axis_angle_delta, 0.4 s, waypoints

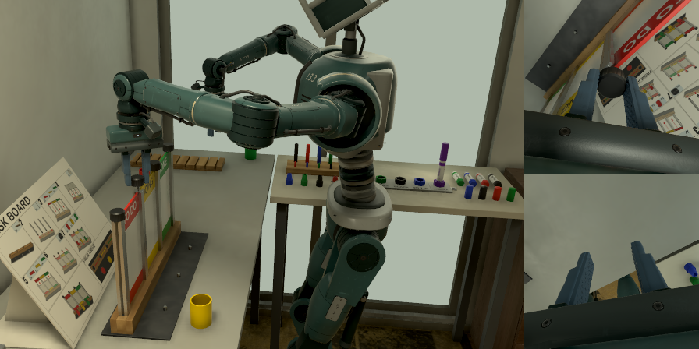R 427 -285 220, 0 0 -100, -34 -94 0, 44. L 495 344 298, 0 0 -100, 85 52 0, 29. Base. Camera 136 1433 763, 7 -93 -37, -100 -9 3

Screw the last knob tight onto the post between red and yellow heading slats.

right rotation: -0.13 0.32 0.94 0.7
left position: -0.1 -0.1 -1.1; rotation: 0.21 -0.01 -0.98 0.3; gripper: 0.1
base: 0.0 0.0 0.0
